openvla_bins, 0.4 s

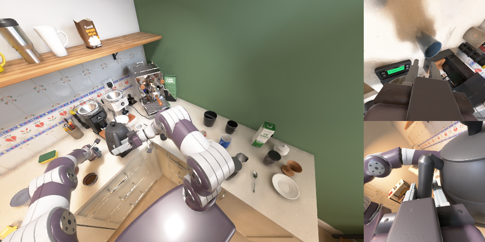R -319 137 589, -86 45 -22, -37 -26 89, 41. L -585 205 832, -25 11 96, -69 -72 -10, 30. Base. Head -40 46. Camera 852, 0 -69 -72

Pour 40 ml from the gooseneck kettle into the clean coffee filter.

128 129 129 129 127 128 85 128 128 128 128 128 128 82 128 128 128 128 128
